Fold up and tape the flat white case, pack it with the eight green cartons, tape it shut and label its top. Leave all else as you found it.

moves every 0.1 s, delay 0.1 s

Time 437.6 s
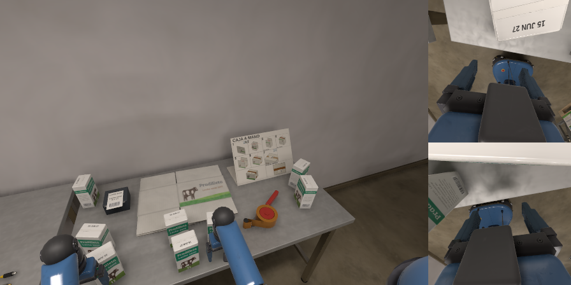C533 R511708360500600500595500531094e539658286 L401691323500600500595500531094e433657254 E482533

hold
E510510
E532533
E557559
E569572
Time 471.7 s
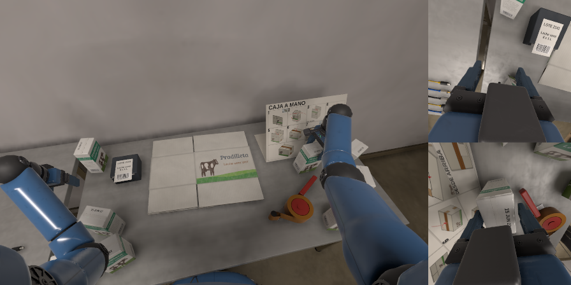C552 R618687384500600500527500404077e586619312 L365672334494596527597500524078e422649269 E500552

R500491500 L510504506499507501482
R499480499500499500460 L521509512498516502500
R495472499499495499460 L534515518497525503500
R489469500498489499460 L543519524496532503500
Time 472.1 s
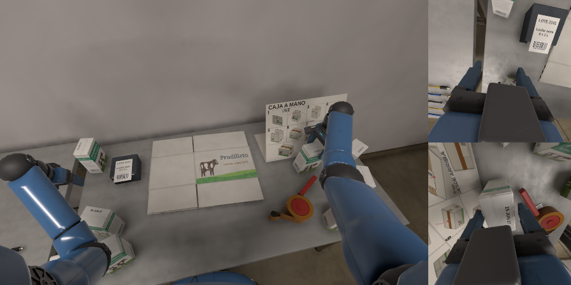C552 R617683384500600500527500404077e585620311 L370674337495596526599502512070e424650269 E500552

R480474501497480500500 L548521526496535504500
R472482500495472500500 L548520526496535504500
R466489499495465499460 L548520525496535504500
R463494499496461500460 L548519525497536504500
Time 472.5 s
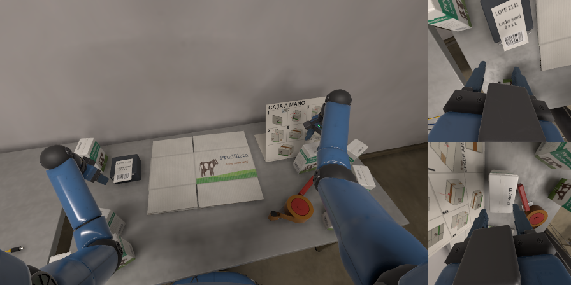C552 R609672384502600496554496416049e581621312 L390683348502598521592507462060e430650272 E500552

R463500498496459500462 L547521523497537504500
R465504497496459501500 L545524520496538504500
R467508497497459502500 L538530517495538505500
R468512498497459502500 L530535513493537506500
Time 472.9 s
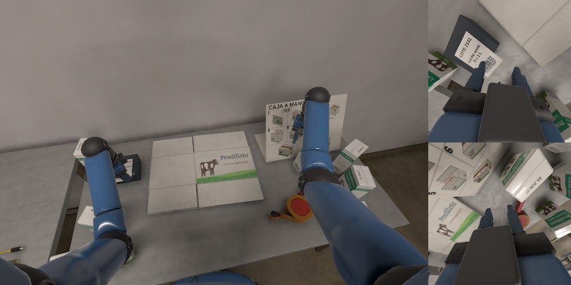C552 R593672383506600493592492462026e572625311 L410693358505599513557508418060e436650277 E500552

R470516496497459503500 L518532507493529505500
R472519496498459504500 L508525503494520504500
R473521495499459504500 L503514500497510502500
R475523494499459504500
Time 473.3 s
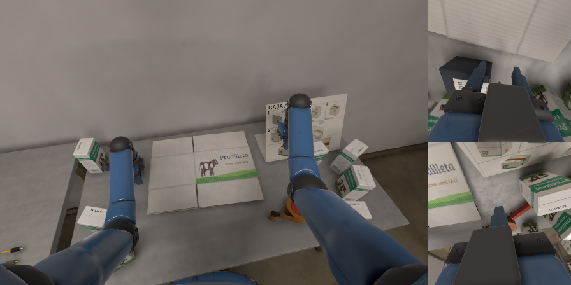C552 R580679382506600493597496524000e565630307 L419706361500600501515501401060e438647283 E500552

R476524494499459505500 L500499499500500500500
R478525493499459505500
R480526495500459504500
R481528496501459504500
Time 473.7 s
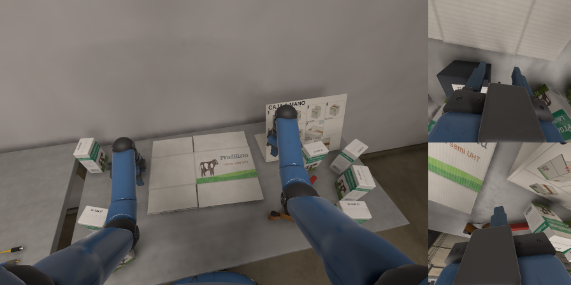C552 R569689380503600494565502576000e561634304 L420707362500600500513500401060e439647284 E500552

R483529499502459504500
R486530501502461503500
R491525502503468502500
R494519503503477501500
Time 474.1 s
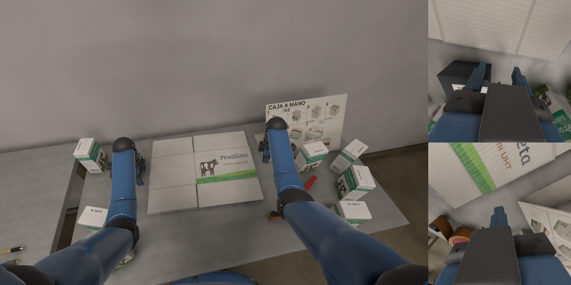C552 R562702379501600497509503600000e559636301 L420707362500600500513500401060e439647284 E500552

R497510502502488501500
R499502501
hold
hold
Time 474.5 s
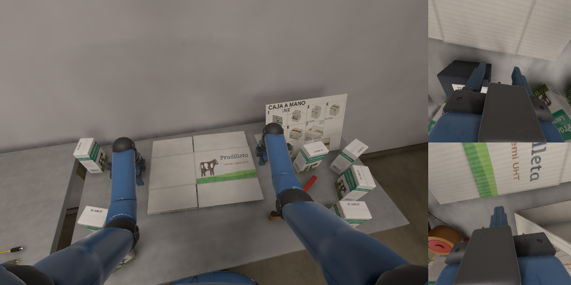C552 R560708380500600500487500599000e558636301 L420707361500600500513500401060e439647284 E500552

hold
hold
R499499499 L499499499
hold
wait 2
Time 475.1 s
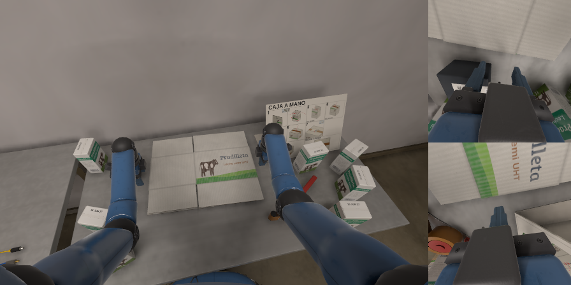C552 R560707380500600500487500599000e558637301 L419707361500600500513500401060e439647284 E500552

R500507499 L500507500
R500515500 L500514500
R500522500 L500522500
R500525500 L499526501
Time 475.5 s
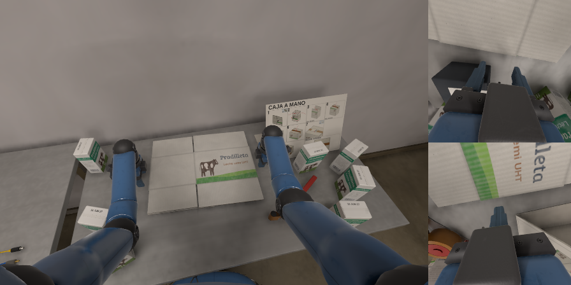C552 R560712380500600500487500599000e558636301 L419711362500600500513500401060e438647284 E500552

R500523500 L499524500
R500517500 L500519500
R500510500 L500512500
R500505500 L500507500
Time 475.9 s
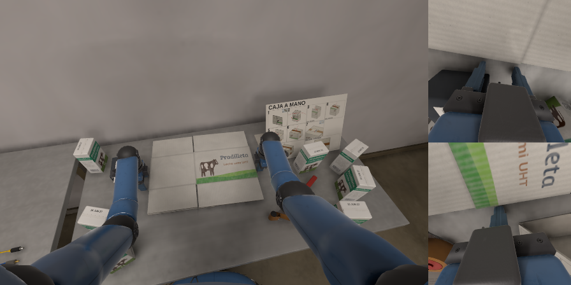C552 R560721379500600500487500599000e558633305 L419722361500600499513499401060e438646286 E500552

L500503499
hold
hold
hold
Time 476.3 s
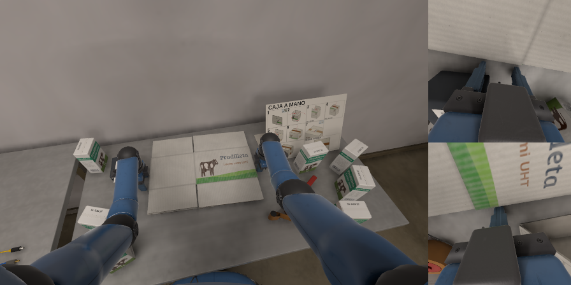C552 R560722380500600500487500599000e558632306 L419722362500600500513500401060e438646286 E500552

hold
R499501500
hold
hold
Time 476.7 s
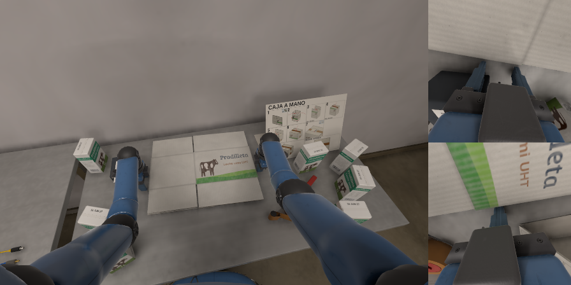C552 R560722380500600500487500599000e558632306 L419722362500600500513500401060e438646287 E500552

R498501500 L502503499
R497501500 L503503499
R495501500 L506502499
R493501500 L508502500
R493501499 L508501501
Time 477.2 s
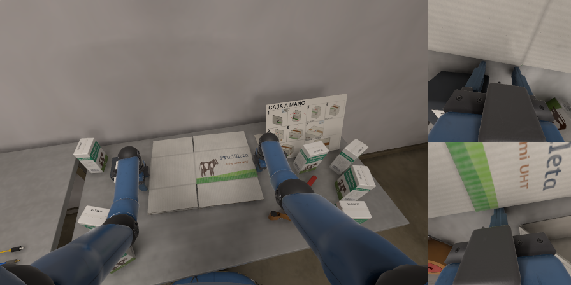C552 R559722380500600500487500599000e558632306 L420722362500600500513500401060e438646286 E500552

R494500499 L508500500
R493498497 L508500499
R492495494 L509500496
R492488488 L510500490
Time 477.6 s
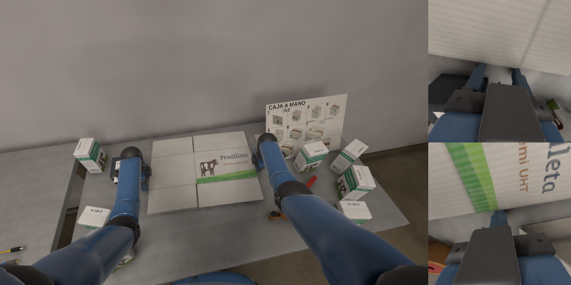C552 R558722379501600500488500599000e557633304 L421722361499600500513500401060e439646285 E500552

R493482482 L512500485
R495476478 L515500481
R496474477 L516500480
R496478481 L515500484
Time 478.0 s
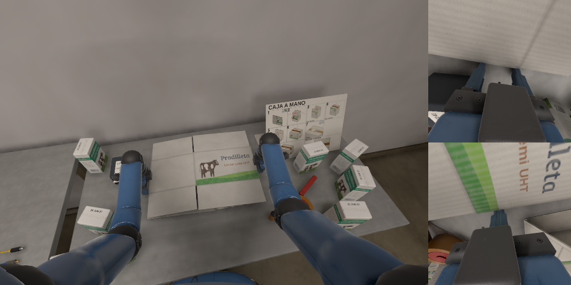C552 R559714373502600501488499599000e557642294 L423722356497600500513500401060e441650279 E500552

R496485486 L513501489
R495493492 L511501495
L508500499500500497500
hold
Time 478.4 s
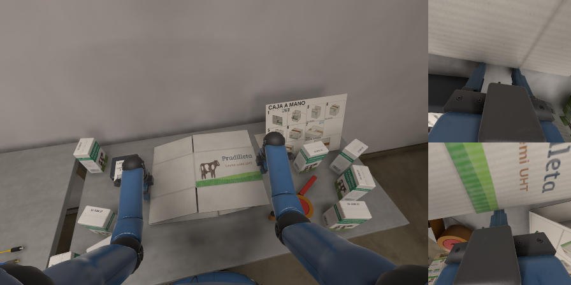C552 R560707368501600501488499599000e557646288 L425722351498600500513500401060e443652273 E500552

L507500500
R493500498 L508500499
R493492496 L510500497
R493483493 L513500495
R491472491 L516500494500500496500
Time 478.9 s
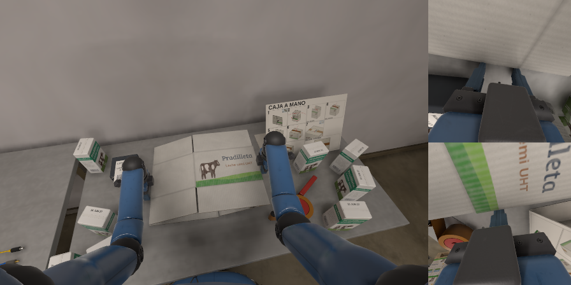C552 R560705367501600501488500599000e557646287 L426722350498600500513500401060e443652272 E500552

R488464490500499502500 L519500495501500495500
R483463492502499502500 L519499498501500493500
R477465495505500501500 L517499501501500490500
R471469497509499500500 L516497502502500486500
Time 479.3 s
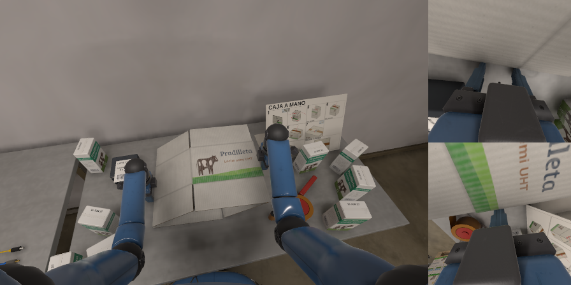C552 R557690365501600503487497599000e556647285 L430722348501600500513500401060e444653270 E500552

R466473497512499499500 L517495502502500483500
R463477497515499497500 L517491502503500481500
R461481498516498495500 L516488503503500480500
R459484498516498492500 L512485502503500479500
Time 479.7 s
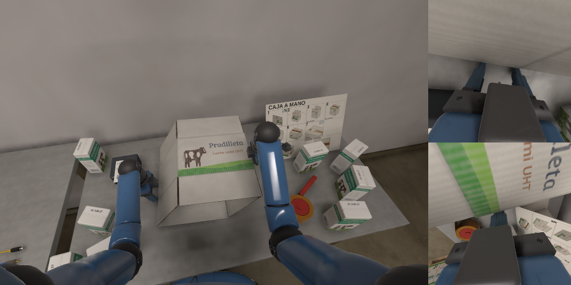C552 R544677364504598521486479597000e552650278 L436720348523597503513500401060e442653270 E500552

R457488498515498489500 L508484501503500479500
R453494497512498488500 L503485501503500479500
R450499496508498489500 L497486501503500479500
R449503495505499491500 L491485500503500479500
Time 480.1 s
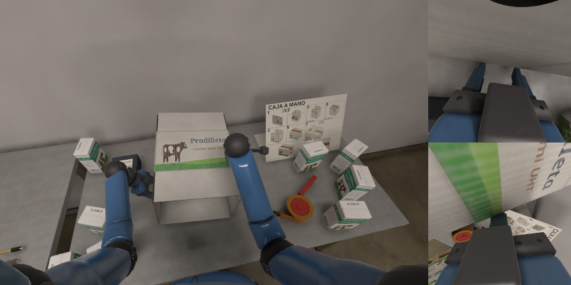C552 R526671363517589542479462590000e544652272 L439714349551586507513500401060e438652271 E500552

R449509494503499494500 L486485498503501479500
R452513494 L482486497502501480500
R456516494500500499500 L480487497502500481500
R463518495 L478488497502500483500
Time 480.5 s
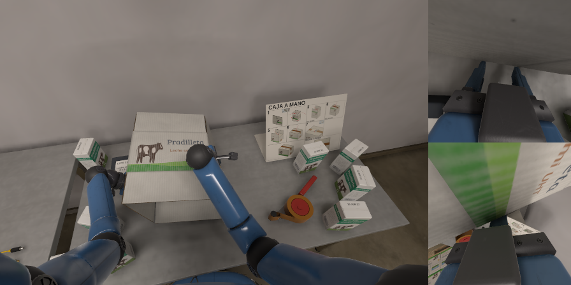C552 R504674360525585546474460588000e535649272 L434708348574566509512500401060e429649276 E500552

R471518496 L479490497502500486500
R481513497 L486493498501500490500
R490507498 L493496499500500495500
R496503499
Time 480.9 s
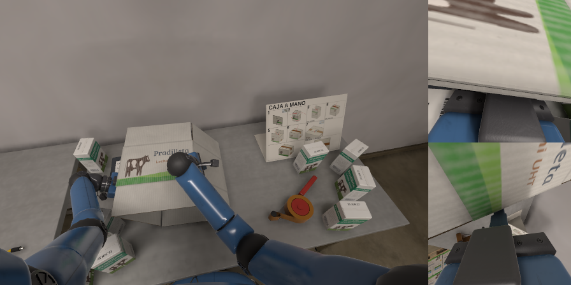C552 R491681359526585546474460588000e529647274 L425704347587548511513500401060e419642283 E500552

L501499499500500500500
L502500499
hold
hold
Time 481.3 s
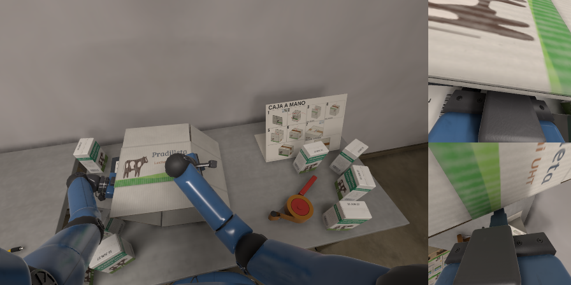C552 R490682359526585546474460588000e528647274 L424704347588547512513500401060e417641284 E500552

hold
R502499500 L504501500500501501500
R506496501 L507502501499501503500
R517489502 L516505502498500508500
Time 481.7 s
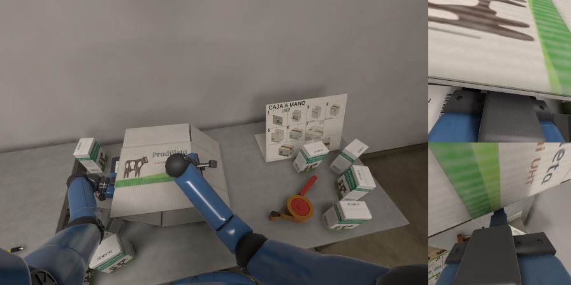C552 R490682359526585546474460588000e529647274 L424704347587547511513500401060e418642283 E500552

R529482504 L524509503498500514500
R542479505 L528512502498500518500
R550480506500500501500 L527513503498500521500
R554485507499500503500 L523514503498500522500
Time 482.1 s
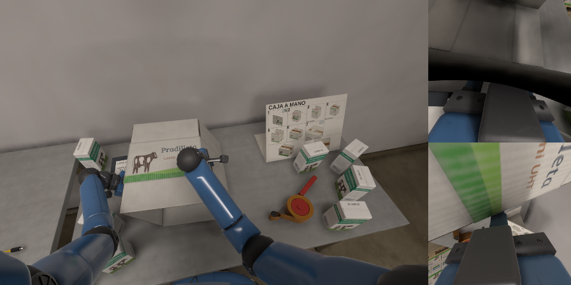C552 R502675360525585546474460588000e534649273 L433708348577563510513500401060e428648277 E500552

R554490507499500505500 L517513502498500521500
R544495505499500506500 L511511501498500516500
R531499504500501506500 L507508501498500511500
R515500503 L503504501499500506500
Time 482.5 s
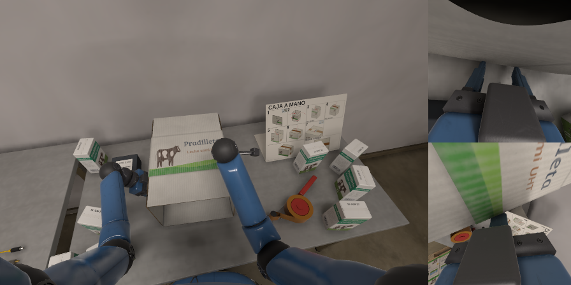C552 R524670363519587545476459588000e544652270 L440713349555583507513500401060e437652271 E500552

R504500501 L501502500
hold
hold
R506499500 L495495499
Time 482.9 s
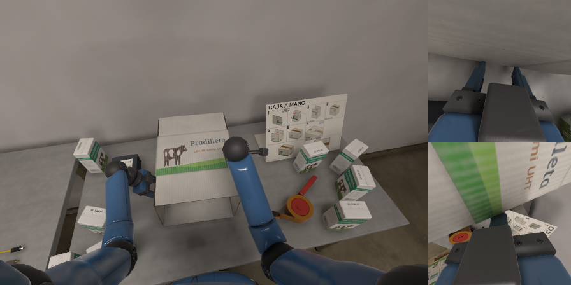C552 R528671364516588545478459588000e546652270 L441714349550586507513500401060e439652271 E500552

R515497502 L490489499
R524495503 L485481501500497503500
R530492504 L482474502500493507472
R534487504 L482466507501488512500
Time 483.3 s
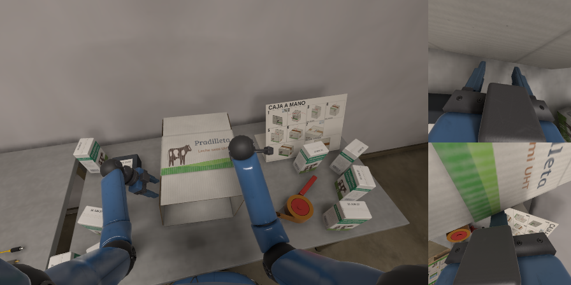C552 R534669364517588545478459588000e548653270 L437710349549587508514501401060e438652271 E500552

R535481504 L483460512502482517500
R532477504 L485455514504476521500
R527477503 L486451515506473524500
R516486501 L486448515508471524500
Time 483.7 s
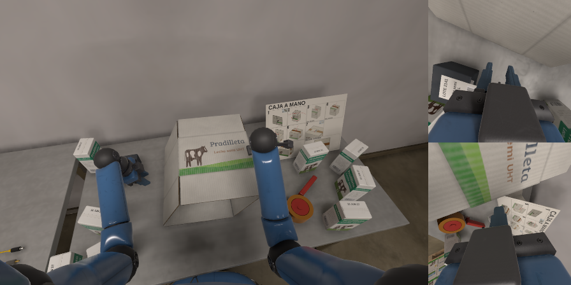C552 R549662366516588545478458588000e551652272 L430693354523595520539510408032e441653267 E500552

R506494501 L487449513509471522500
L490459509508476517500
L493471506506483512500
R500500500 L496486504503492507500
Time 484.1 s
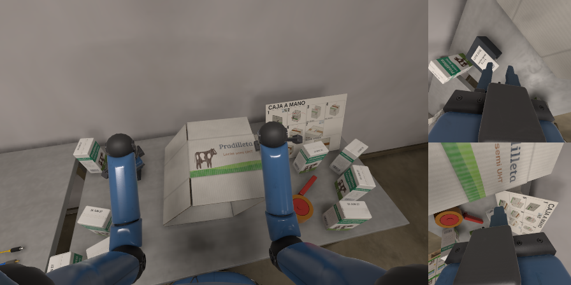C552 R553658367516588545478459588000e552651275 L424672359481593533564537433032e445653269 E500552

hold
L500500500500500500500
hold
hold
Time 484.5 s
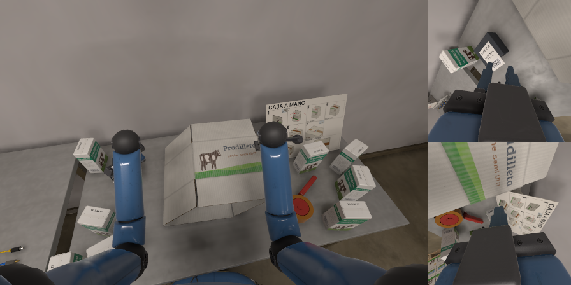C552 R553658367517588545478459588000e552651275 L423668360473590533567543439032e446653270 E500552

hold
hold
L500499500
R500495500e500495500 L500495500e500496500
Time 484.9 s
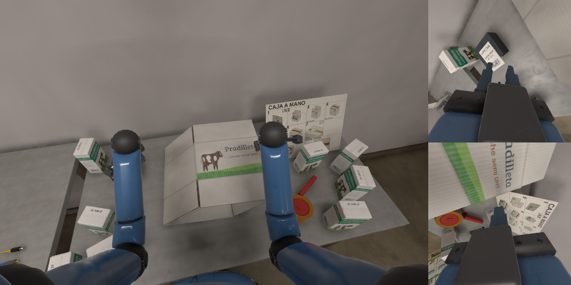C552 R553658367517588545478459588000e552651275 L423668360473590533567543439032e446653270 E500552

R500487500e500487500 L500487500e500488499
R500481499e500481500 L500481500e500481499
R500481499e500480500 L500481499e500480499
R500485499e500485500 L500486499e500485499
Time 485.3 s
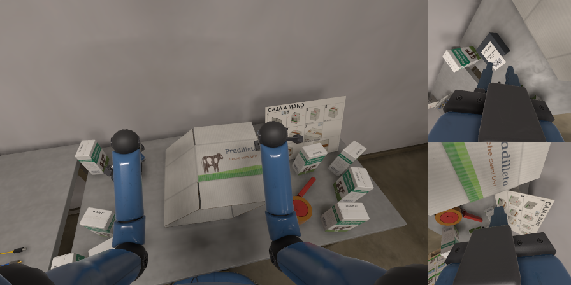C552 R553658367517588545478459588000e552651275 L423668360473590534567543439032e446653270 E500552

L500493500e500493499
hold
L500500500
hold
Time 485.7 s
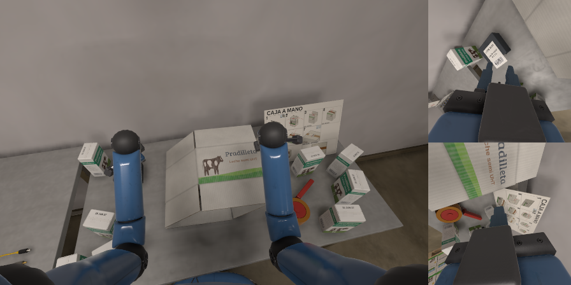C552 R553658367517588545478459588000e552651274 L423668360473590533567542439032e446653270 E500552

hold
B499500501
B492500507
B480499518
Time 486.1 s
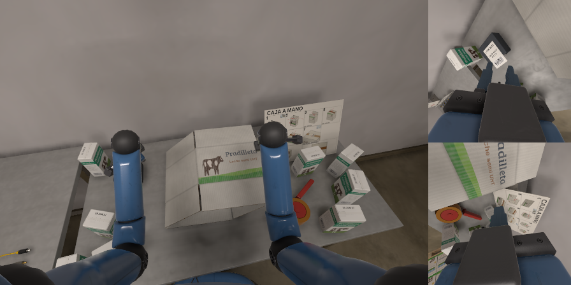C552 R553658367517588545478459588000e552651274 L423668360473590533567542439032e446653270 E500552

B467497530
B455495540
B446495548
B441494553
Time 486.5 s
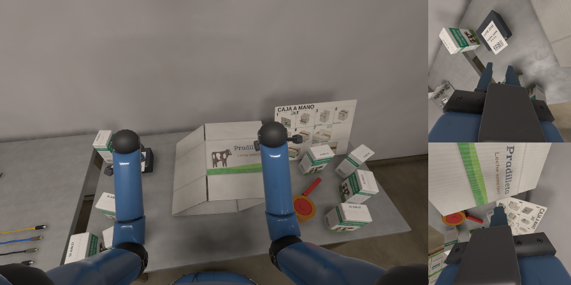C552 R553659366517588545478459589000e552651272 L423669359473591533567542439032e446653268 E500552

B440494555
B442494554
B448494548
B457495540
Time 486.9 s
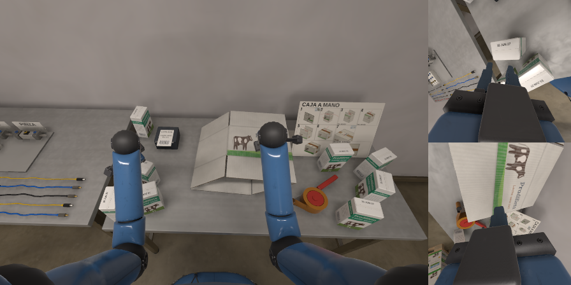C552 R553658367517588545478458588000e553651275 L423668360473590534567542439032e446653271 E500552

B468497530
B481499518
hold
hold
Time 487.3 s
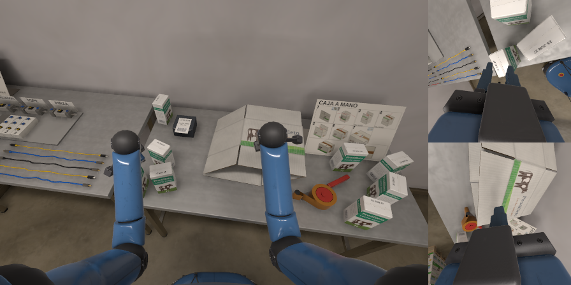C551 R553658367517587546478458588000e552652277 L423668361473590534567543439032e446653272 E500552

hold
hold
hold
hold
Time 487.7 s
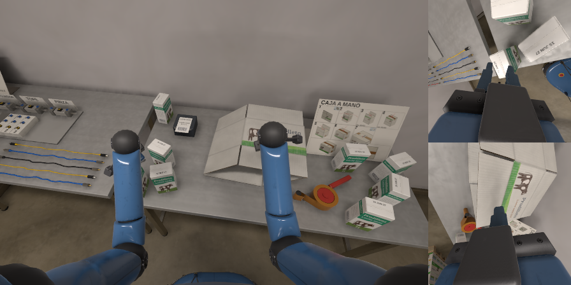C552 R553659366517588545478459589000e552651273 L423669359473590533567542439032e446653269 E500552

hold
hold
hold
hold
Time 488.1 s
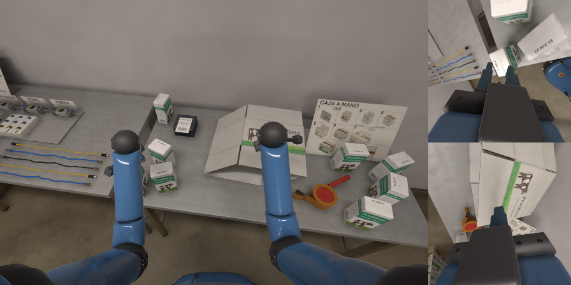C552 R553658367517588545478458588000e552651275 L423668360473590534567543439032e446653271 E500552

R504508496500505507532 L510504503504499501500
R509516491500511515500 L522507506508498503500
R515524486500518524500 L535512510512497504500
R518530484500523530500 L544516513515497504500
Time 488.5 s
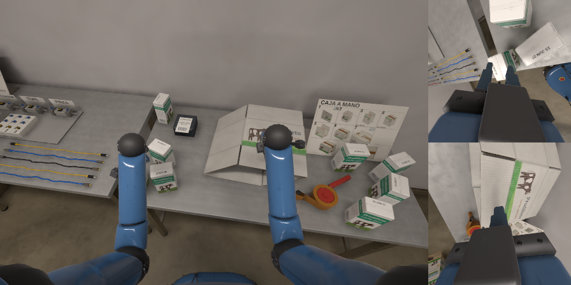C552 R555662365511589544490457590000e555652272 L428670361471588538567547442032e448654267 E500552

R519533484500526533500 L548519515517498504500
R518532484500527533500 L548520516519499504500
R517530484499527532500 L547522514520500503500
R517528485499526532500 L546523512520501501500
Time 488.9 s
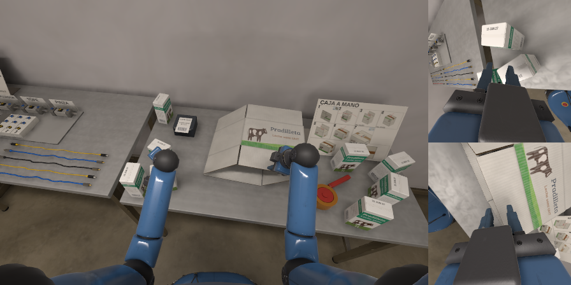C552 R562676358484588545543465583032e559655259 L447678368464574557565564459032e452655259 E500552

R517527486500527531500 L546524509519503500500
R517526487500528531500 L547525506519504500500
R517525490500528531500 L547527502517505499500
R518525494501528530500 L547528499515507498500
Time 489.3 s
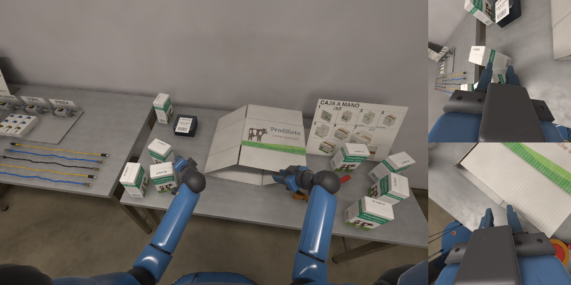C552 R570688352465575555583498556032e558657248 L468688372465554577563574477032e454656255 E500552

R518525497501529529500 L547527497513508498500
R518524500502530529500 L548526496512509497500
R519523505502530528500 L550523498511510496500
R518522509503528527500 L551520500510511495500
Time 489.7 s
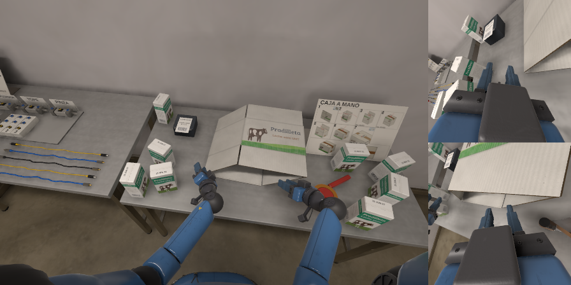C552 R578699351463557573591539517032e555657242 L489700371475537589563576486032e458655257 E500552

R515519515503524523500 L546516506508510495500
R510517521502519519500 L538514512505509495500
R503514525502512512500 L522511520503506497500
R498512527501506505500 L505509526
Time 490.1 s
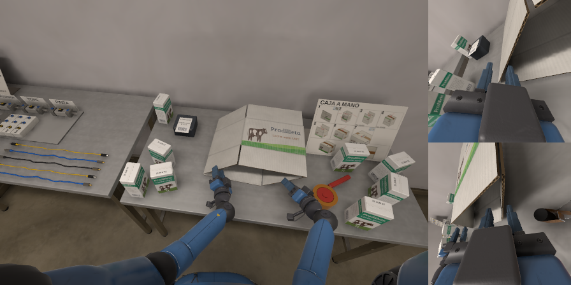C552 R584708357474542587571569488032e556657244 L509708373491526596567573486032e468652266 E500552

R495509523 L498506524
R495506516500500500468 L498504517499500499468
R497503507 L499502509
hold
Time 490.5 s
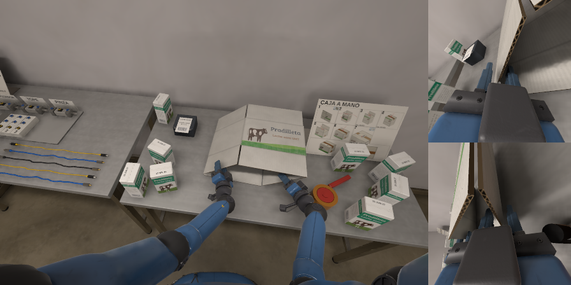C552 R583712366477540589567573485032e560656250 L510711382493526596567573485032e475647276 E500552

hold
hold
hold
hold
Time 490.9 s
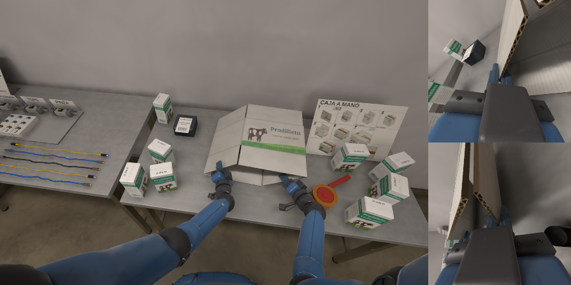C552 R583712367477540589567573485007e561656251 L510711384493526596567572485008e475646278 E500552

hold
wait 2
R497498501499500496500 L497498501499500496500
R494495502498500492500 L494495501498500492500
R491493502497500488500 L490493502498500488500
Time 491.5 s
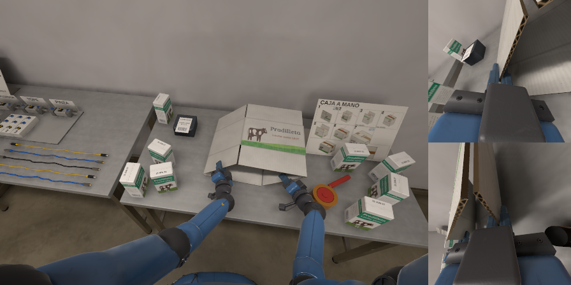C552 R583712367478540589569571485007e560656251 L509711384494526596569571485007e474647277 E500552

R488491502497500484500 L488491502497500484500
R486491503496500483500 L486491503496500483500
R486492503496500483500 L485491503496500483500
R485493503496499483500 L485493503497500483500
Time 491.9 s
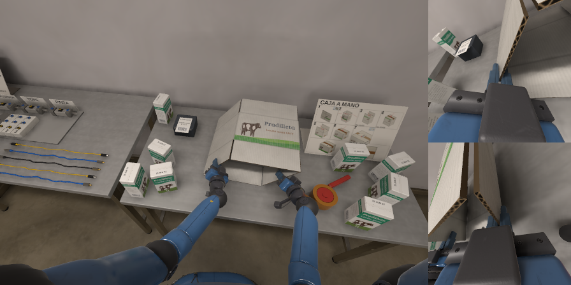C552 R578708368488549587582554481007e557657246 L505707385500532595582554482007e466651270 E500552

R485494503496499483500 L485494503497500483500
R485494504497500483500 L485493503496500483500
R486492504498500484500 L484492503495500484500
R488487503500500486500 L487487504494499488500
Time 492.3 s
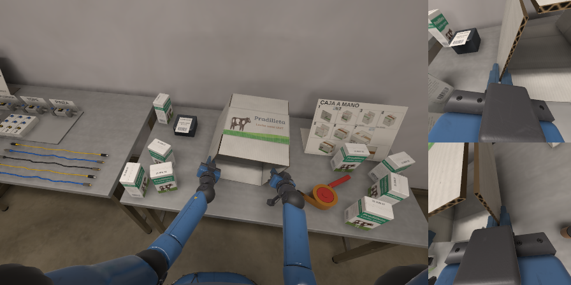C552 R572705369501555584593530479007e556657243 L498704386509536593593530479007e459654265 E500552

R491481503504501488500 L489483503494498491500
R492475503507501488500 L490477502492498491500
R492469503509501487500 L490472501490499491500
R492464502511501487500 L491466501489499492500
